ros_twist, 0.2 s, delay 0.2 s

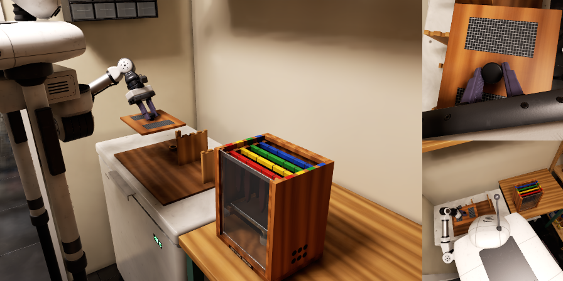R 602 122 1076, 9 -53 -84, -98 -17 0, 31. Base. Camera -124 -1018 1504, 63 68 -38, 73 -69 -3

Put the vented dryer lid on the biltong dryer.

twist: {linear: {x: -0.030, y: -0.226, z: 0.068}, angular: {x: 0.03, y: 0.00, z: -0.04}}
gripper: {position: 0.000}
cmd_vel: {linear: {x: 0.000, y: 0.000}, angular: {z: 0.00}}
